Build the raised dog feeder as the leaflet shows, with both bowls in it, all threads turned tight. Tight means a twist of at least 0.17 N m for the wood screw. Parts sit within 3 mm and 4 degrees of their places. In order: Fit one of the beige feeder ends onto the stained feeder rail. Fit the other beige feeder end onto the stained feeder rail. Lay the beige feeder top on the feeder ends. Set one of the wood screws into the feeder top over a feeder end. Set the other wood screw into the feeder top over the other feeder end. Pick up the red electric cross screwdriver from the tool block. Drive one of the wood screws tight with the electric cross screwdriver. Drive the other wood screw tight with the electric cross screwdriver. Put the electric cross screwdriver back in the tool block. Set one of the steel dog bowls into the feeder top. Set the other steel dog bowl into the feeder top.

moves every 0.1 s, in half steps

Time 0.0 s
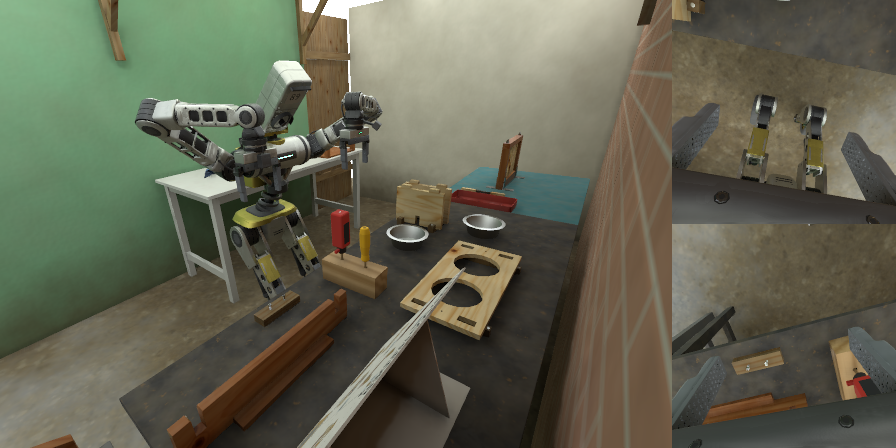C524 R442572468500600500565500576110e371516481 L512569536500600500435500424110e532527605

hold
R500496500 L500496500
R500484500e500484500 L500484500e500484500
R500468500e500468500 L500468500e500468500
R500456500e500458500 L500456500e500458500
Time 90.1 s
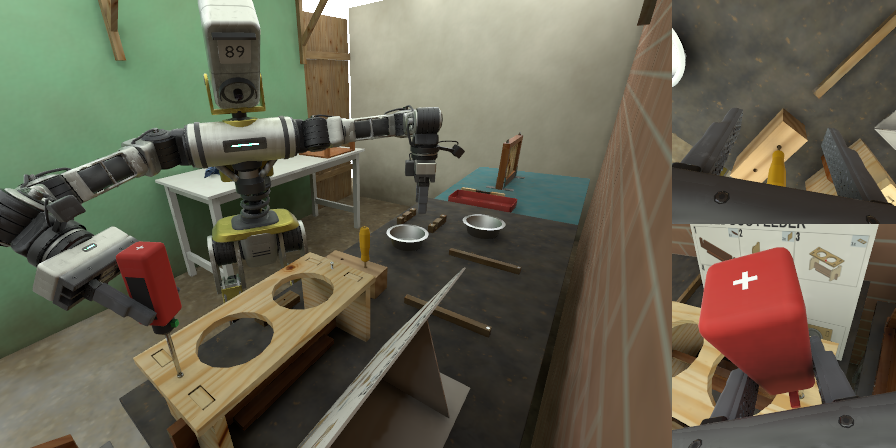C524 R440566336581558489487499401042e352547398 L552577447500600500485500401072e554532518

hold
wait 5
R501514498502502501500
R498510499502498501500
R498506499502494501500
R497502501502492501500
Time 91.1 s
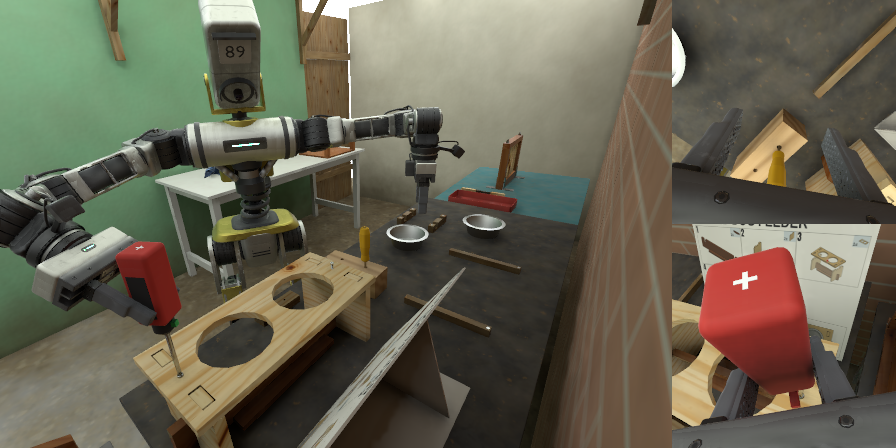C524 R440566336581558490488499401042e353547398 L552577447500600500485500401072e554532519

R496498503502490501500
R496488503
R497480501
hold
R500492500
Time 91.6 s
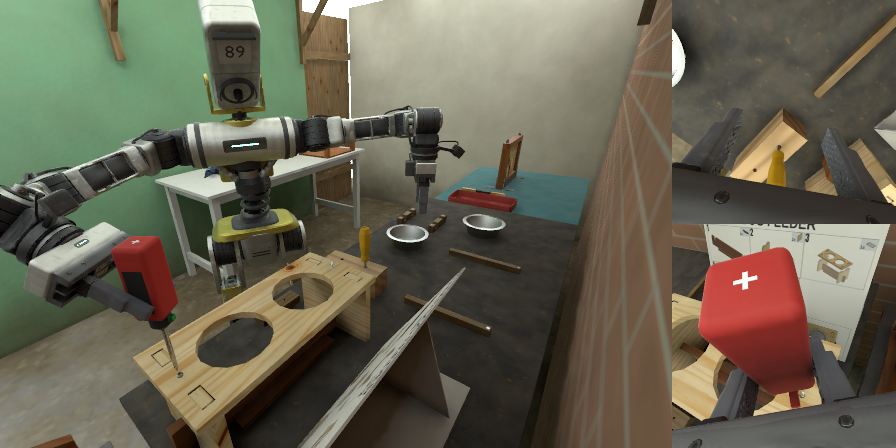C524 R439564336581558494493500400042e354545397 L552577447500600500485500401072e554532518

hold
hold
R503478504498500499500
R506460510498498499500
R522450532500488500500
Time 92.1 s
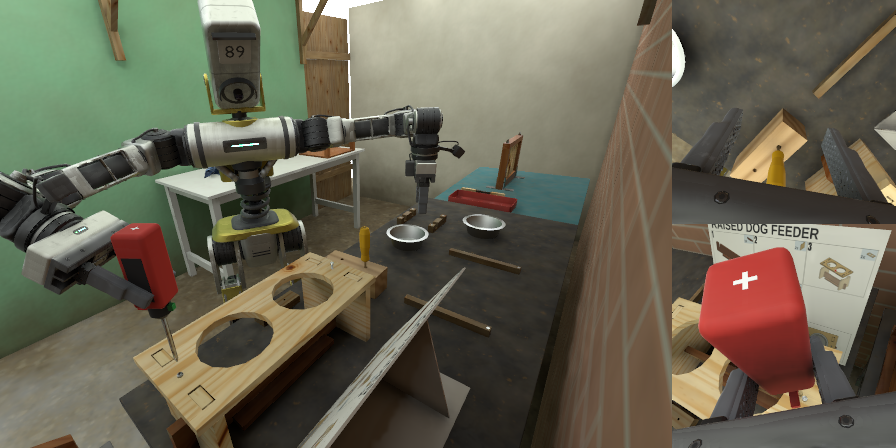C524 R440560336581558494494499400042e354544397 L552577447500600501485501401072e554532518

R541454555500478500500
R560468576500472500500
R565486588500470500500
R566498591500468500500
R566500591501466498500
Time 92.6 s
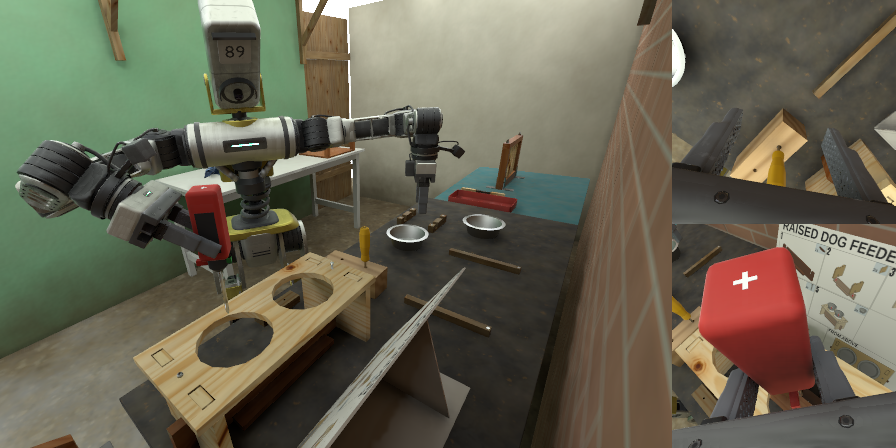C524 R456554358579559517521499402042e360542395 L552577447500600501485501401072e554532518

R566498591501466498500
R566496591500466500500
R566498591500466500500
R564498590501468498500
R564498590501468498500
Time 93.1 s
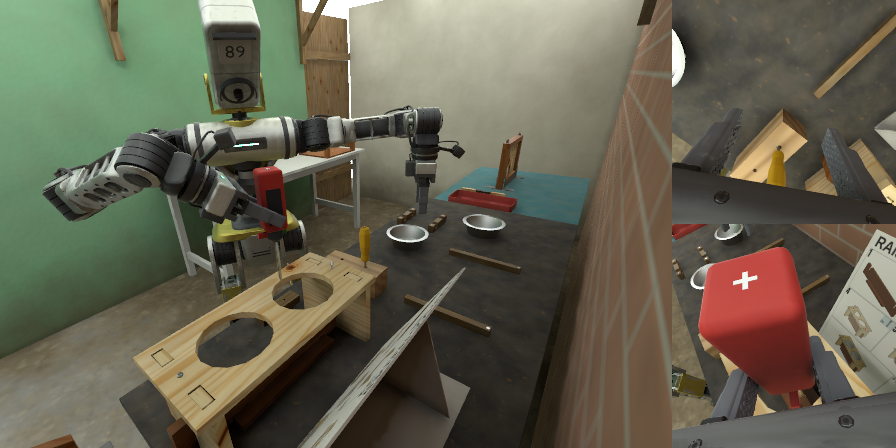C524 R474553383571558541550500414042e373544394 L552577447500600501485501401072e554532518

R564496590500466500500
R564496590500466500500
R562500589500468500500
R558508584500470500500
R552518574500474500500
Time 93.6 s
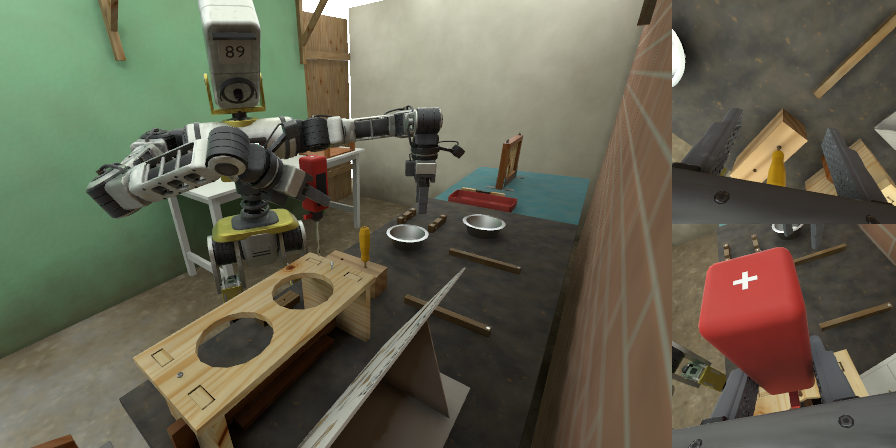C524 R490555406555558560574500432042e392543395 L552577447500600501485501401072e554532518

R535528550501482498500
R518534525501490498500
R505522507
hold
R500498500500500500500
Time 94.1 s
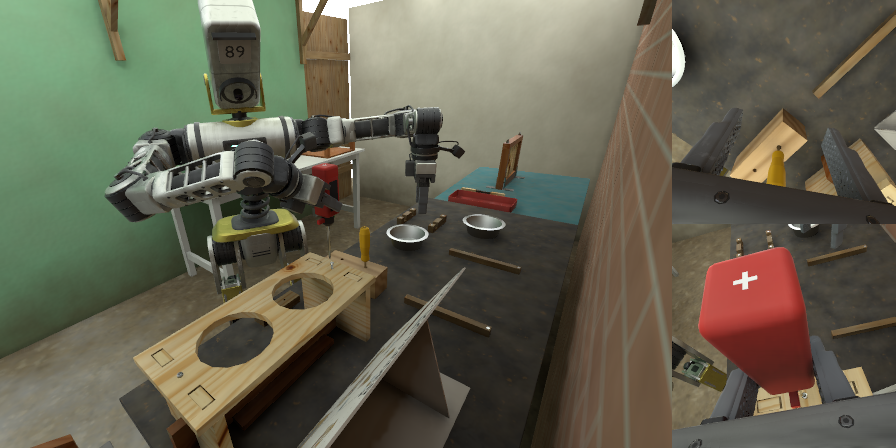C524 R494560412551558563578500437042e399546398 L552577447500600500485500401072e554532518

hold
hold
R504504497500498500500
R506508497
R505512498
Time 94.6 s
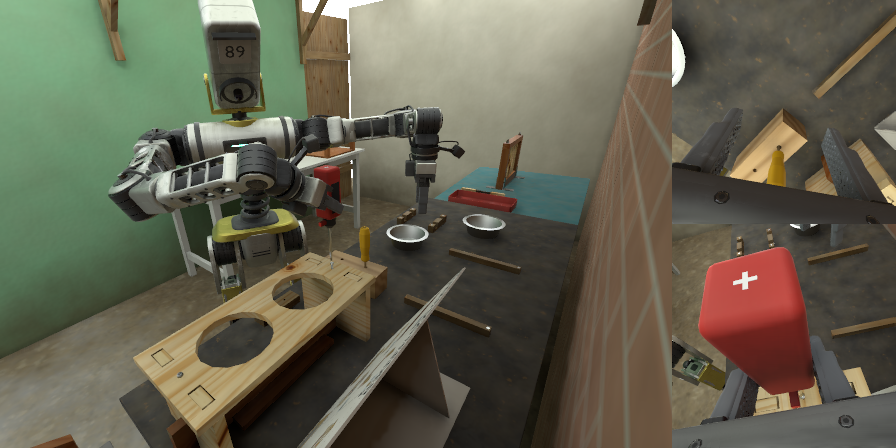C524 R495561411550558564579500438042e400546398 L552578447500600500485500401072e554532519

R501512498
R500512500
R501512503
R502514501500500500500
R502516501
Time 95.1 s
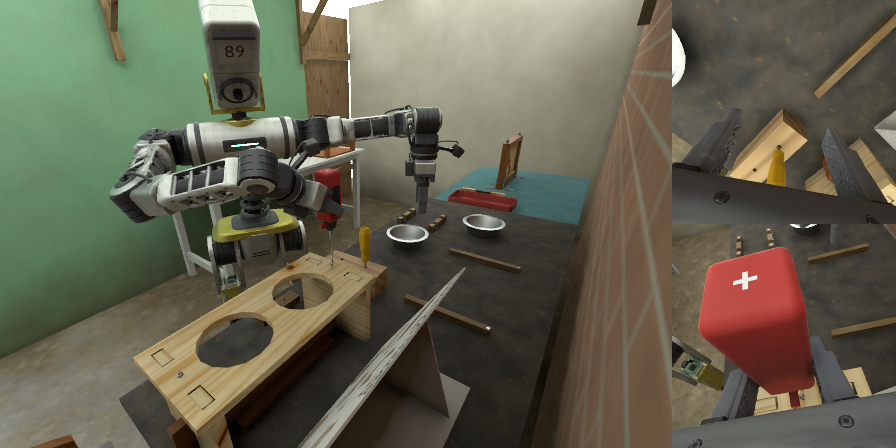C524 R495563412551557564579499438042e400547398 L552577447500600500485500401072e554532518

hold
R502518501
hold
hold
hold
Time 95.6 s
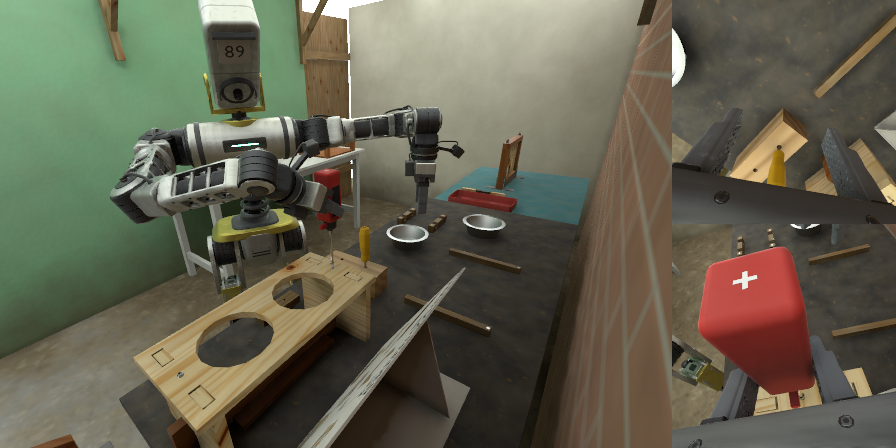C524 R495563412551557565579499439042e400548398 L552577447500600500485500401072e554532519

R503518499
hold
hold
hold
hold
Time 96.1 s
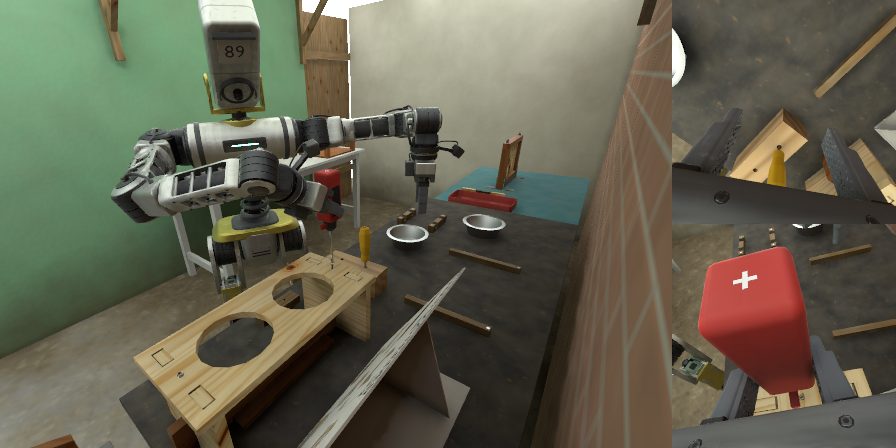C524 R495563412550557565580499440042e401548398 L552577447500600500485500401072e554532519

R503518499
R503518499
R503518499
R503518499
R503518499
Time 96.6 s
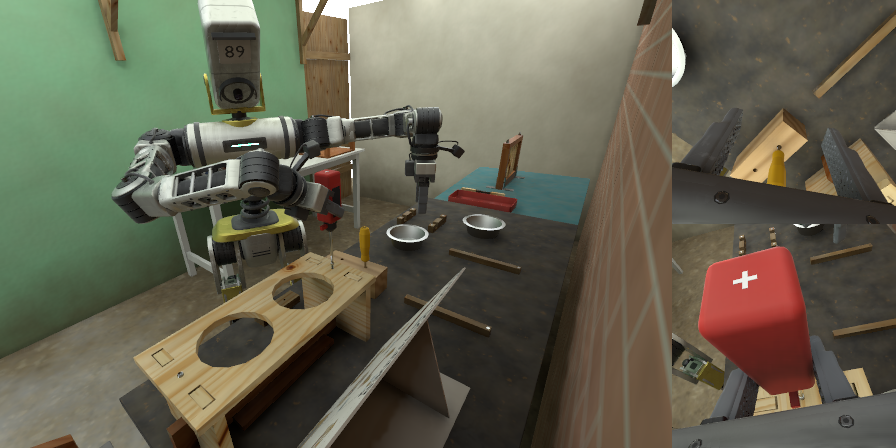C524 R495564412550557565580499440042e401548399 L552577447500600500485500401072e554532519

R503518499
R503518499
R503518499
R503518499
hold
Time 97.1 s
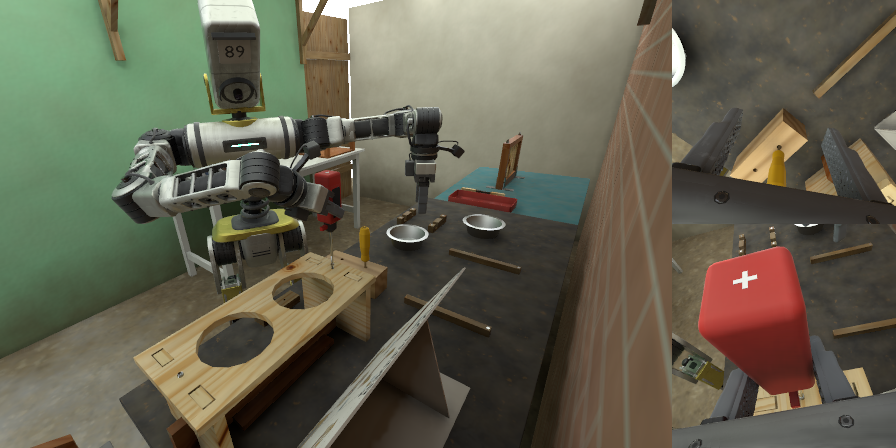C524 R495564412550557565580499440042e401548399 L552577447500600500485500401072e554532519

R501518498
hold
R503518499
R503518499
hold
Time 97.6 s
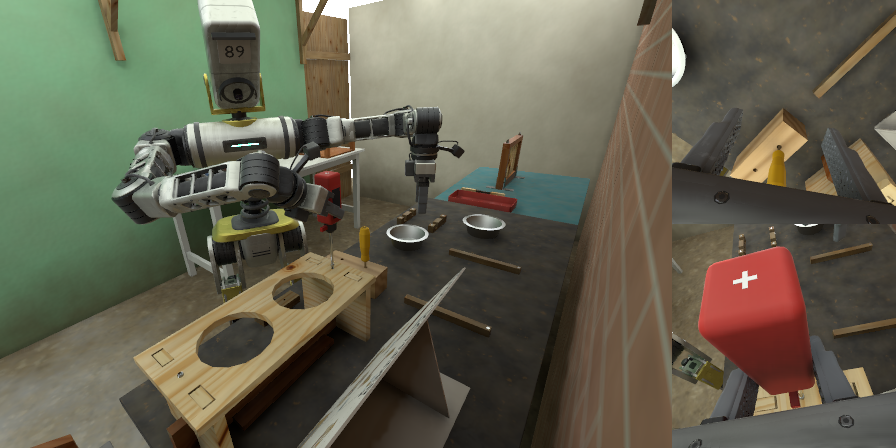C524 R495564412550557565580499440042e401548399 L552577447500600500485500401072e554532518

R503518499
hold
R501518498
hold
hold
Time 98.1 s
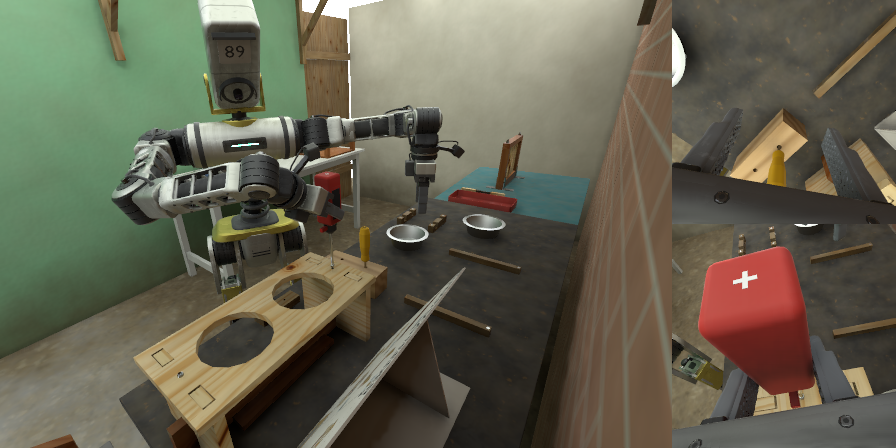C524 R495565412550557565580499440042e401548399 L552577447500600500485500401072e554532519

R503518499
hold
hold
R501518498
hold
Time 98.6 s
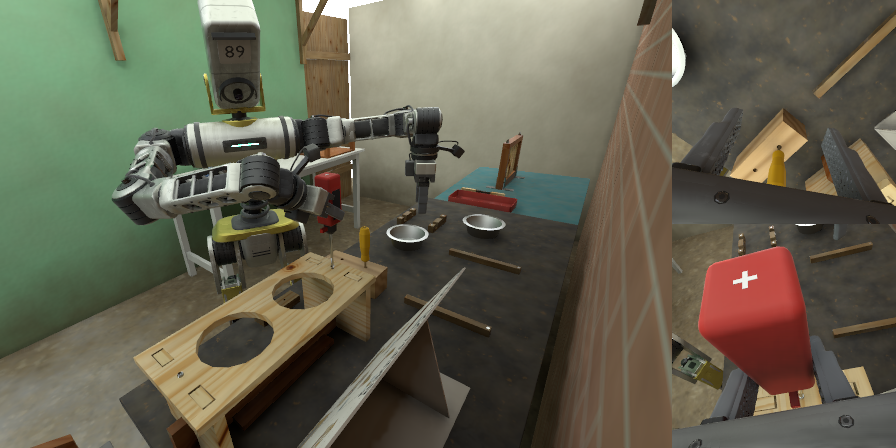C524 R495565412550557565580499440042e401549399 L552577447500600500485500401072e554532519

hold
R503518499
hold
hold
R501518498
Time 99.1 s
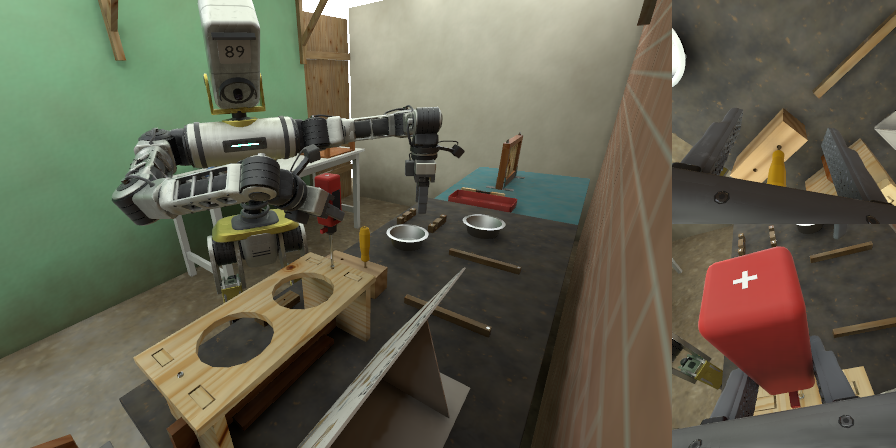C524 R495566412550557565580499440042e401549399 L552577447500600500485500401072e554532518

hold
hold
R503518499
hold
R501518498
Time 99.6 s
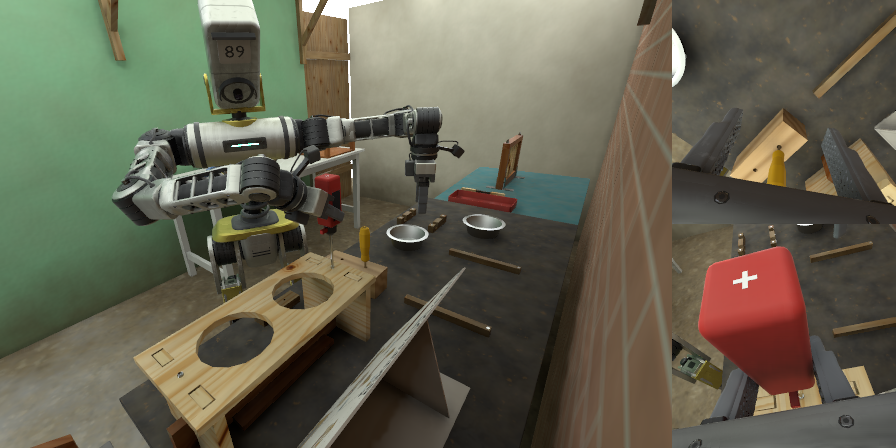C524 R495566412550557565580499440042e401549399 L552577447500600500485500401072e554532518

hold
R501518498
hold
hold
hold
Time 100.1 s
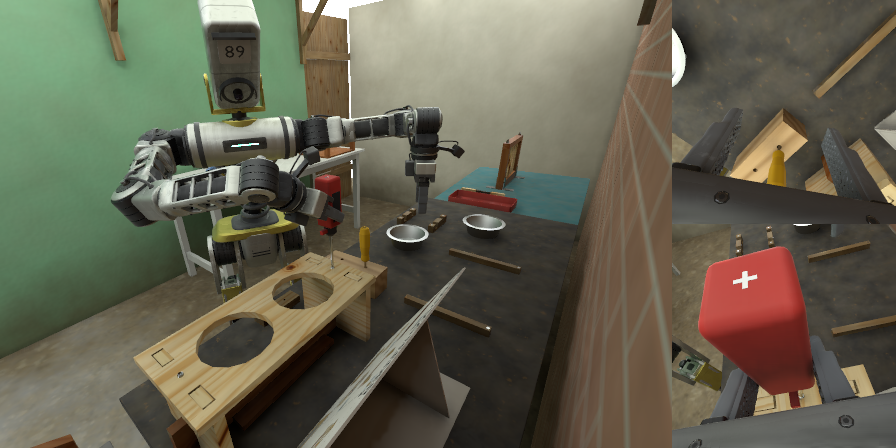C524 R495566412551557565579499439042e400549399 L552577447500600500485500401072e554532519

R500516500
hold
R502516501
hold
hold
hold
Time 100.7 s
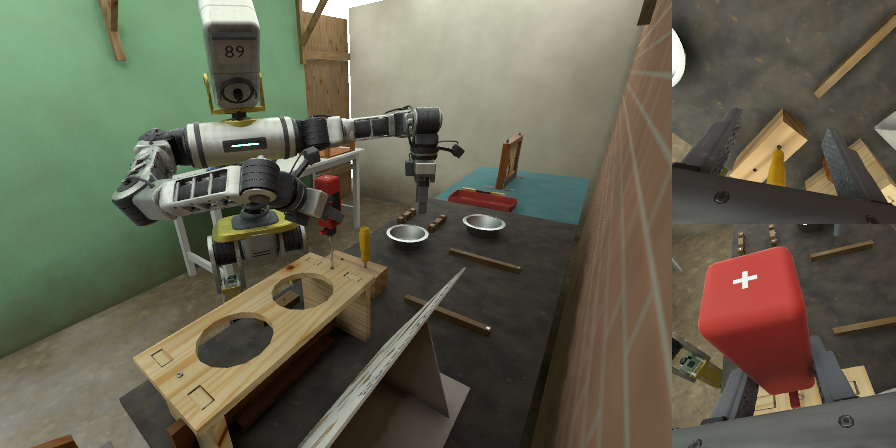C524 R495566412550557565580499440042e401549399 L552577447500600500485500401072e554532518

hold
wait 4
R501512498501500503500
R501508498501496503500
R499504497501492503500
R496498498500490500500
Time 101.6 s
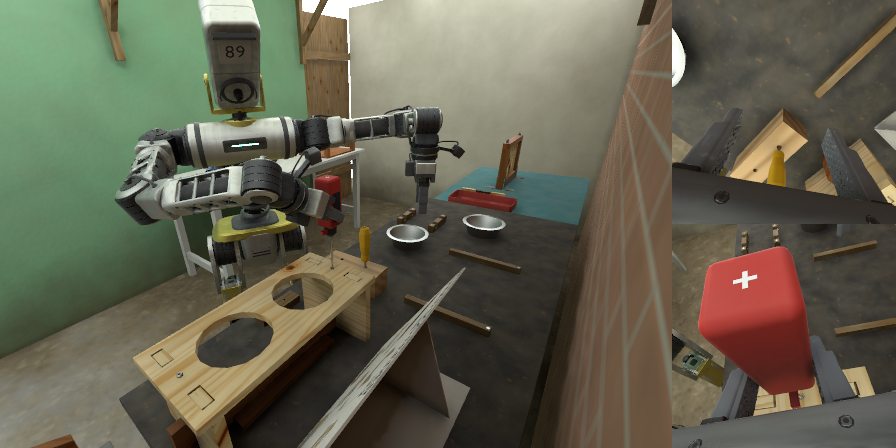C524 R495566411547557567582500442042e402549399 L552577447500600500485500401072e554532519

R496490498 L500500500
R498482499499498502500
R500484500
hold
R500498500
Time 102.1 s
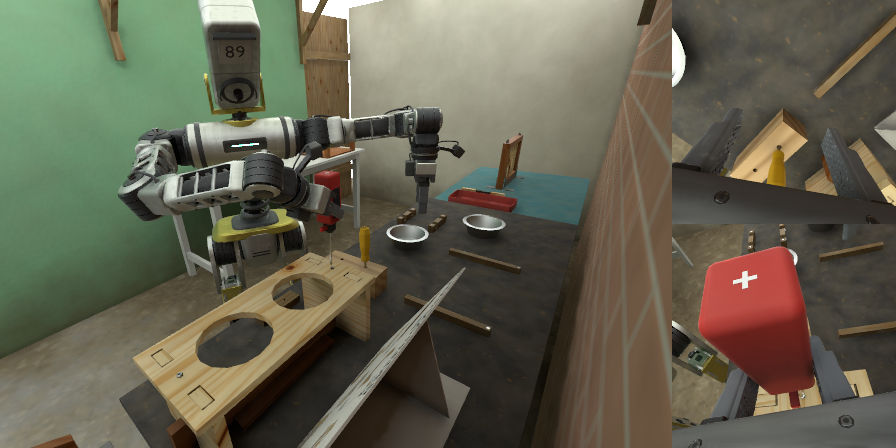C524 R494564411545558568583500445042e404547399 L552577447500600500485500401072e554532519

hold
R500496500
R501480503
R501466512
R503470542e487488495
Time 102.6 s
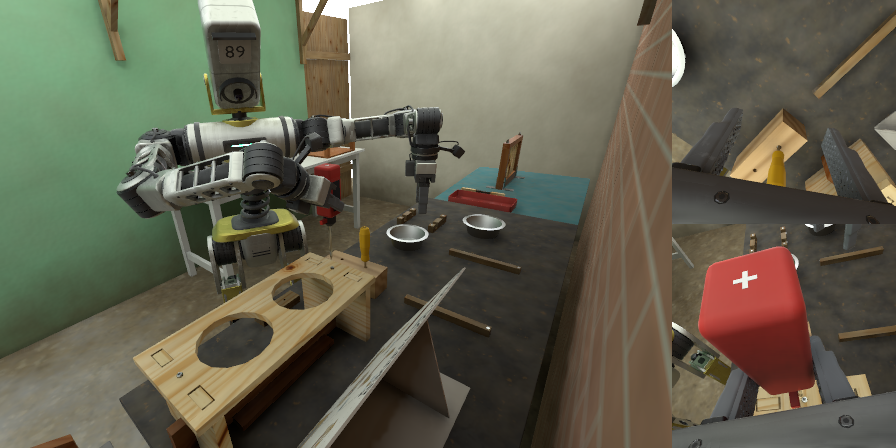C524 R495559413545558568583500444042e404545399 L552577447500600501485500401072e554532519

R505490573500502500500
R505518590
R505538595500502500500
R506548596501502498500
R506550596501502498500
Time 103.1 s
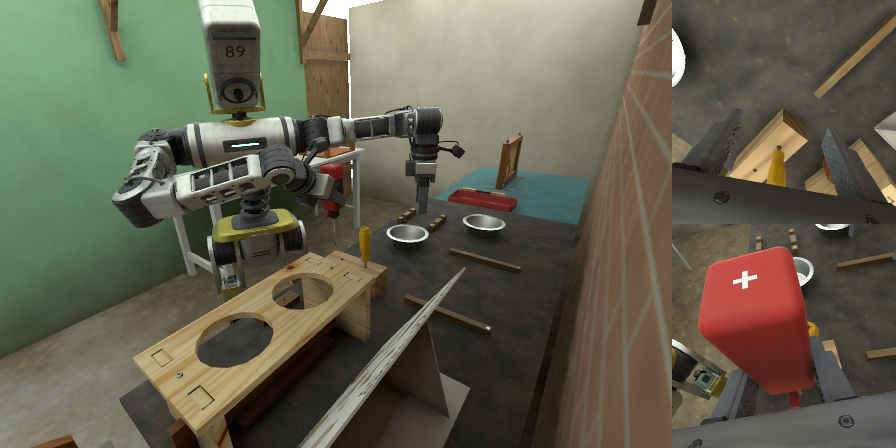C524 R496567438547558567582500443042e400550399 L552577447500600501485501401072e554532519

R506550596
R506552593500502500500
R505556586
R504560574502502501500
R501554550
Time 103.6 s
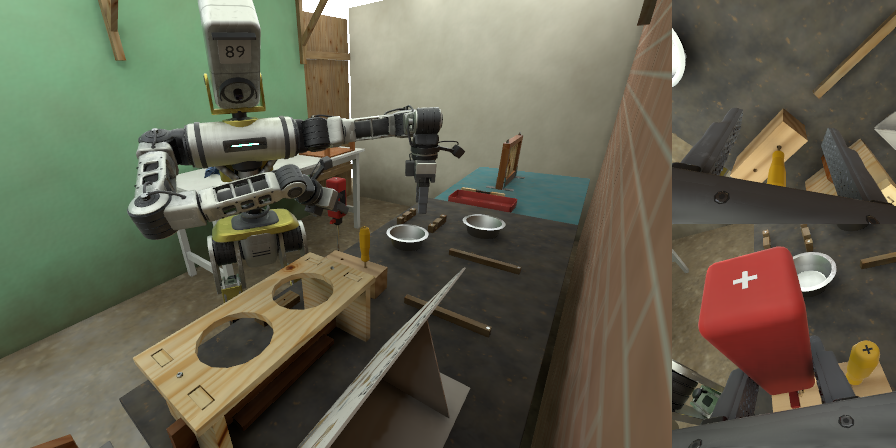C524 R498583460547558566581500442042e403558402 L552577447500600500485500401072e554532519

R500544527
R500524509
hold
hold
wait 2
R505504498499502497500
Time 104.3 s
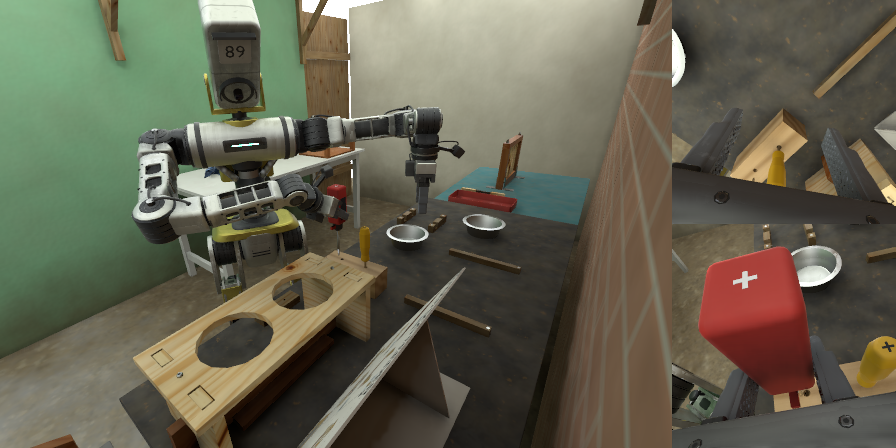C524 R498587462548558566581500442042e403562403 L552577447500600500485500401072e554532519

R513512498
R510516498
R505516498
R503514499
R500514500
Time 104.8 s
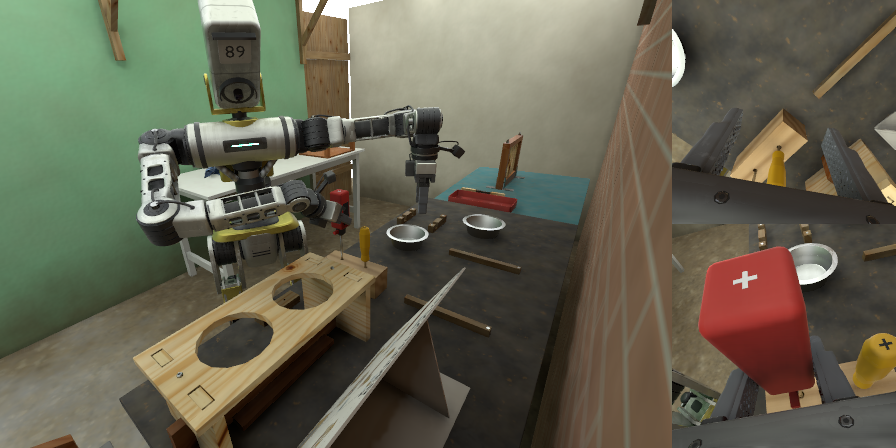C524 R500591462549557566581499441042e404564405 L552577447500600500485500401072e554532519

R500508500
hold
hold
hold
R498512499
R498528499
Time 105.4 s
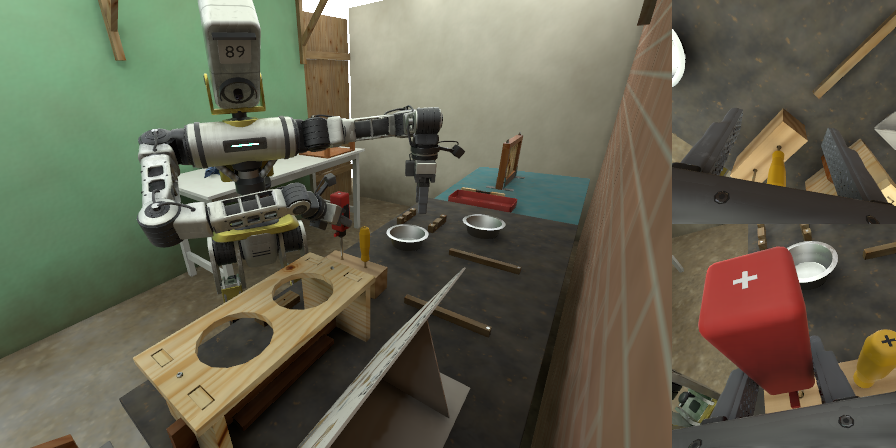C524 R500593462549557566581499441042e404565405 L552577447500600500485500401072e554532519

R500544500
R500550500
R501546498
R501534498
R500520500
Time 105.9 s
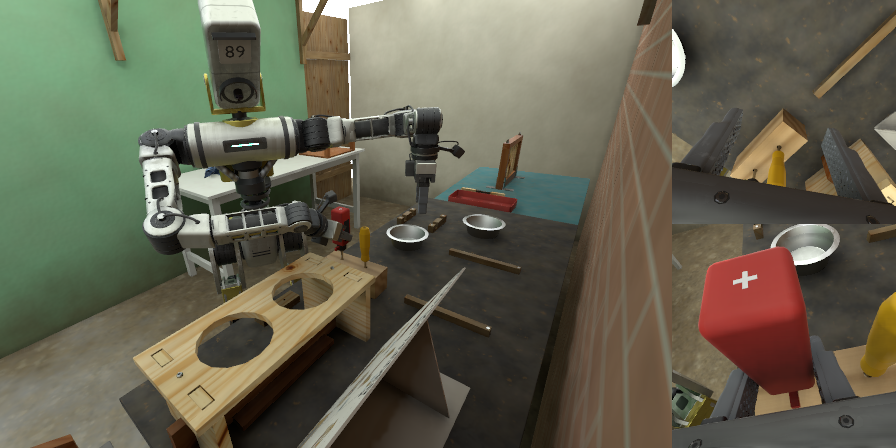C524 R500605462549557566581500441042e403571408 L552577447500600500485500401072e554532519

R500512500498500499526
hold
R498500499500500500500
hold
hold
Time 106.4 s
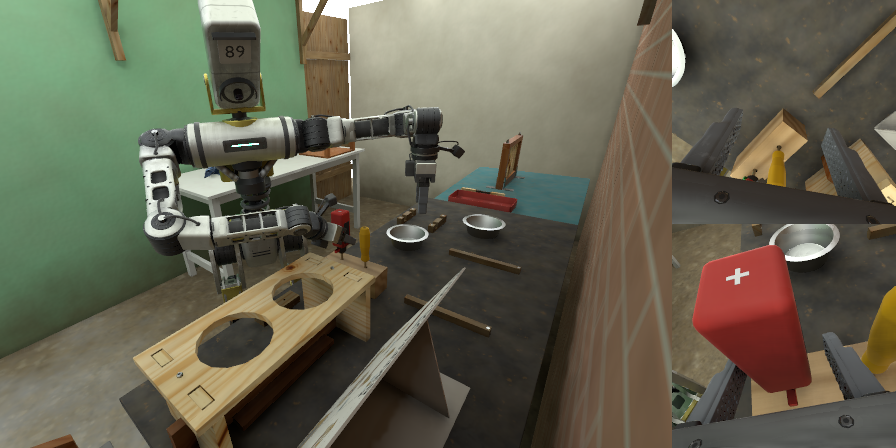C524 R500606462549557566581499441068e403572408 L552577447500600500485500401072e554532519

hold
hold
R500502500
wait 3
R500484500
R500462500
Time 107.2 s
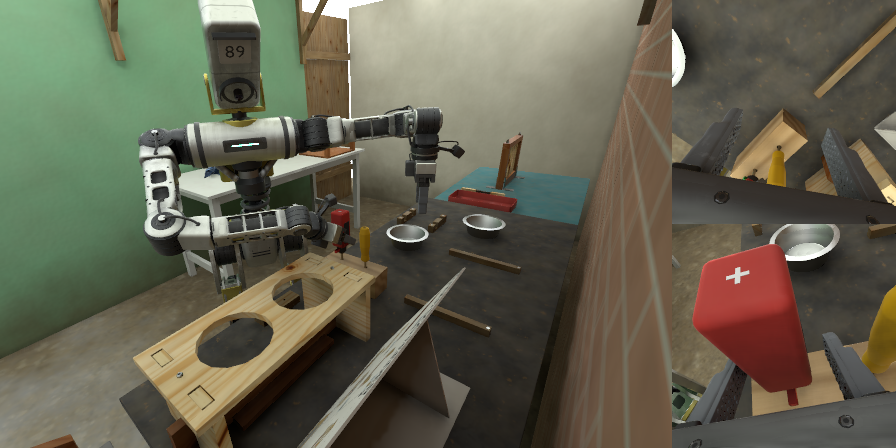C524 R500605462549557566581499441068e403571408 L552577447500600500485500401072e554532519

R498436499
R498418499
R500406500
R500400500
R502398501
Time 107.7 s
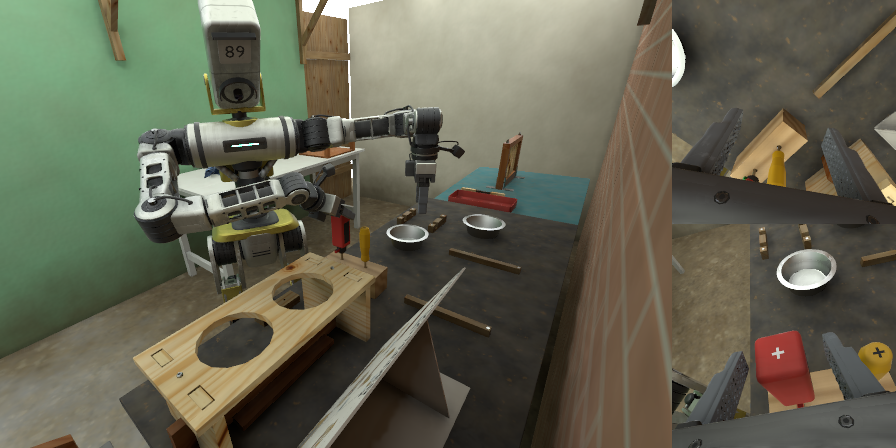C524 R500583462549557566581499441068e404560403 L552577447500600500485500401072e554532519

R500398500
R499402502
R499410502
R502430501
R502450501
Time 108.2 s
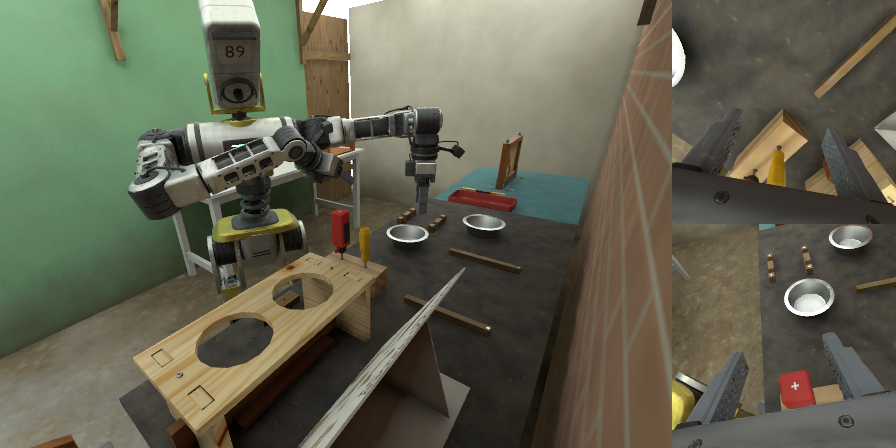C524 R499559462549558566581499441068e408547401 L552577447500600500485500401072e554532519

R500476500
R500492500
hold
hold
R500502500
R500512500e496504498 L500510500e501508498
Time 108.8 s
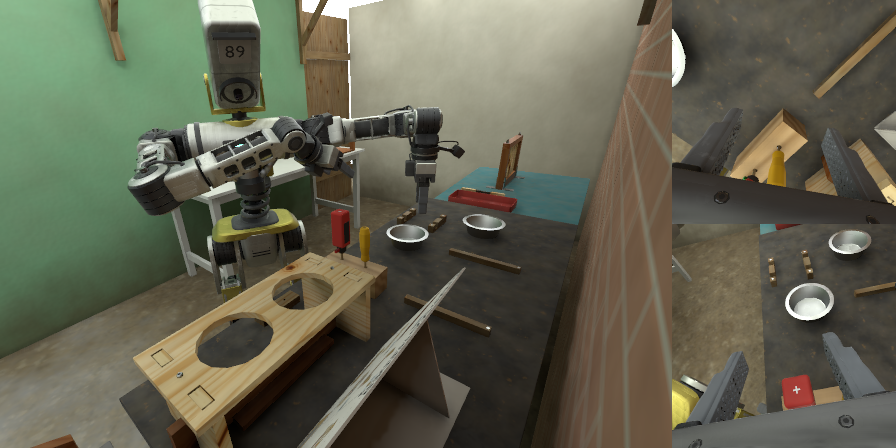C524 R500556462549557566581499441068e408545401 L552577447500600500485500401072e554532519

R500526500e496518498 L500526500e501522498
R500542500e496534498 L500542500e500532500
R500546500e498544499 L500546500e500538500
R500544500e498544499 L500542500e501542498
R500542500e500542500 L500542500e501542498
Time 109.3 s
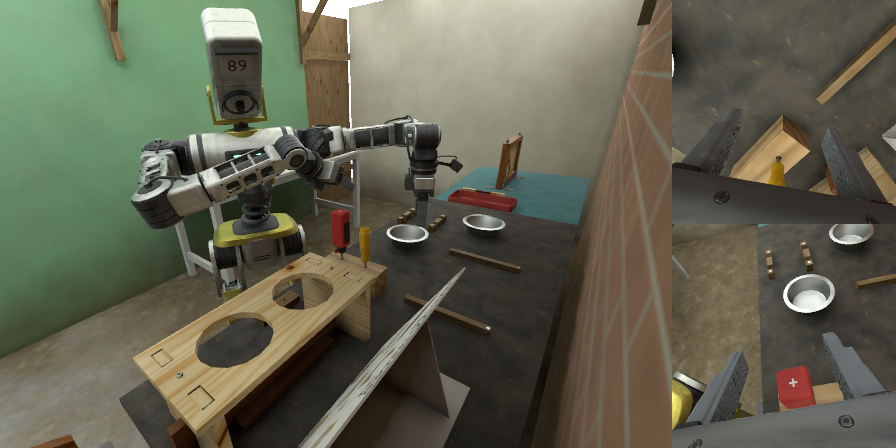C524 R499566462549557566581499441068e408553401 L552587447500600501485501401072e554540519

R500538500e500538500 L500540500e501538498
R500534500e500536500 L500534500e501536498
R500528500e500532500 L500528500e501534498
Re501522498 Le499526497
hold
